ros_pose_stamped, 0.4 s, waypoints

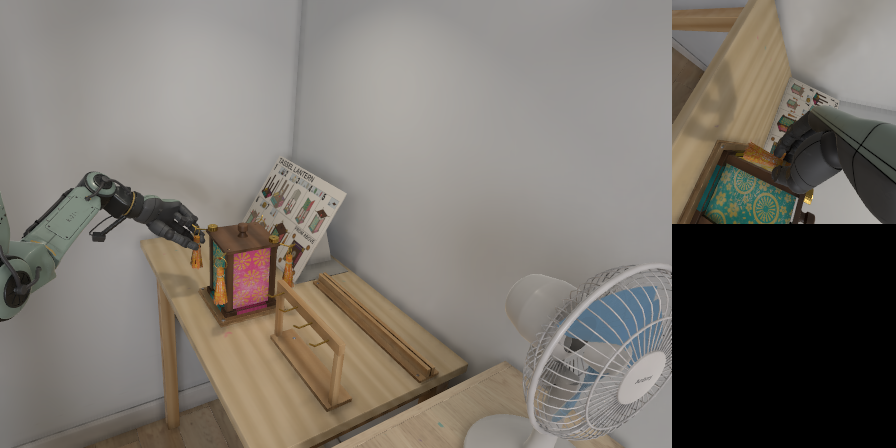R 415 343 145, 74 -40 -54, 42 90 -10, 10, tips 19 39 149, 31 70 150, 8 66 150, -14 52 67. Base. Camera 340 -715 660, 37 84 -39, 93 -36 10
pose: {position: {x: 0.4149, y: 0.3427, z: 0.1446}, orientation: {x: 0.166, y: 0.861, z: -0.146, w: 0.458}}
gripper: {position: 0.0097}
thumb: {thumb_x: 0.0191, thumb_y: 0.0389, thumb_z: 0.1487}
index: {index_x: 0.0307, index_y: 0.0698, index_z: 0.1495}
middle: {middle_x: 0.0080, middle_y: 0.0656, middle_z: 0.1501}
ring: {ring_x: -0.0136, ring_y: 0.0516, ring_z: 0.0671}
base: {forward: 0.0000, left: 0.0000, turn_left: 0.000}

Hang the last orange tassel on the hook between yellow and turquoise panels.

pose: {position: {x: 0.4145, y: 0.3430, z: 0.1418}, orientation: {x: 0.166, y: 0.861, z: -0.145, w: 0.458}}
gripper: {position: 0.0000}
thumb: {thumb_x: 0.0190, thumb_y: 0.0454, thumb_z: 0.1467}
index: {index_x: 0.0302, index_y: 0.0667, index_z: 0.1490}
middle: {middle_x: 0.0080, middle_y: 0.0621, middle_z: 0.1481}
ring: {ring_x: -0.0136, ring_y: 0.0516, ring_z: 0.0673}
